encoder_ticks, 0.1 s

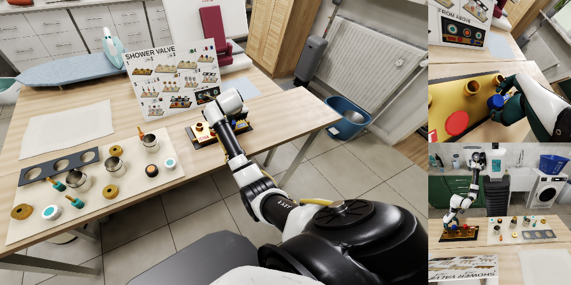R joints 28 13 86 -16 -87 48, 540 -400 58, -1 0 -100, 59 -81 0, 42, tips 15 18 124, 24 75 125, 6 76 125, -10 40 65, -22 40 58. Torso joints 335. Base. Camera 81 -42 630, 54 -32 -78, -48 -88 2
2362,2196,3026,1864,1053,2593,42,15,18,124,24,75,125,6,76,125,-10,40,65,-22,40,58,335,0,0,2048

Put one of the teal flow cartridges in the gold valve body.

2359,2213,3088,1907,1023,2535,42,15,18,124,24,75,125,6,76,126,-10,40,65,-22,39,59,335,0,0,2048
